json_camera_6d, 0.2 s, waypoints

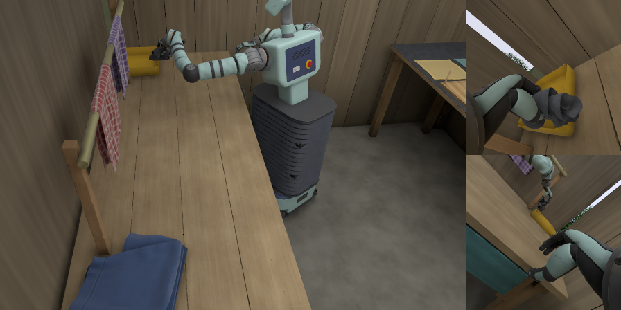R 55 -633 2302, -45 71 54, -89 -28 -37, 40, tips 13 13 104, 18 66 105, 4 66 105. L -410 -601 2117, -24 57 79, 64 70 -31, 6, tips -2 -27 102, 18 -42 105, 5 -50 107. Base. Camera 1893, 4 -75 -66
{"right": {"position": [0.055, -0.633, 2.302], "rotation": [0.115, 0.651, -0.751, -0.885, -0.275, -0.374], "gripper": 0.040, "thumb": [0.013, 0.013, 0.104], "index": [0.018, 0.066, 0.105], "middle": [0.004, 0.066, 0.105]}, "left": {"position": [-0.410, -0.601, 2.117], "rotation": [0.728, -0.435, 0.530, 0.644, 0.699, -0.311], "gripper": 0.006, "thumb": [-0.002, -0.027, 0.102], "index": [0.018, -0.042, 0.105], "middle": [0.005, -0.050, 0.107]}, "base": [0.000, 0.000, 0.000]}

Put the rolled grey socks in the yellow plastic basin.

{"right": {"position": [0.055, -0.633, 2.302], "rotation": [0.115, 0.650, -0.751, -0.885, -0.276, -0.375], "gripper": 0.041, "thumb": [0.013, 0.012, 0.105], "index": [0.018, 0.066, 0.105], "middle": [0.004, 0.066, 0.106]}, "left": {"position": [-0.431, -0.606, 2.118], "rotation": [0.698, -0.455, 0.553, 0.671, 0.685, -0.283], "gripper": 0.000, "thumb": [0.017, -0.065, 0.083], "index": [0.016, -0.019, 0.090], "middle": [0.004, -0.032, 0.098]}, "base": [0.000, 0.000, 0.000]}
